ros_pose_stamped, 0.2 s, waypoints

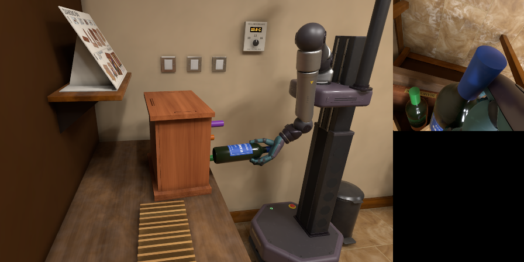R 415 160 145, 95 -30 -9, -2 22 -98, 67, tips 15 12 125, 22 94 125, 4 94 125, -12 85 121, -27 87 109. Base. Camera 843 1122 631, -16 -92 -37, -99 17 2
pose: {position: {x: 0.4151, y: 0.1602, z: 0.1453}, orientation: {x: -0.372, y: 0.636, z: -0.502, w: 0.453}}
gripper: {position: 0.0670}
thumb: {thumb_x: 0.0155, thumb_y: 0.0118, thumb_z: 0.1248}
index: {index_x: 0.0218, index_y: 0.0940, index_z: 0.1251}
middle: {middle_x: 0.0045, middle_y: 0.0936, middle_z: 0.1251}
ring: {ring_x: -0.0119, ring_y: 0.0851, ring_z: 0.1211}
little: {little_x: -0.0273, little_y: 0.0872, little_z: 0.1093}
base: {forward: 0.0000, left: 0.0000, turn_left: 0.000}

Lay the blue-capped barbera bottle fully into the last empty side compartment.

pose: {position: {x: 0.4154, y: 0.1599, z: 0.1476}, orientation: {x: -0.366, y: 0.631, z: -0.507, w: 0.460}}
gripper: {position: 0.0522}
thumb: {thumb_x: 0.0187, thumb_y: 0.0558, thumb_z: 0.1117}
index: {index_x: 0.0192, index_y: 0.0603, index_z: 0.1230}
middle: {middle_x: 0.0042, middle_y: 0.0730, middle_z: 0.1224}
ring: {ring_x: -0.0110, ring_y: 0.0791, ring_z: 0.1207}
little: {little_x: -0.0274, little_y: 0.0868, little_z: 0.1092}
base: {forward: 0.0000, left: -0.0001, turn_left: 0.000}
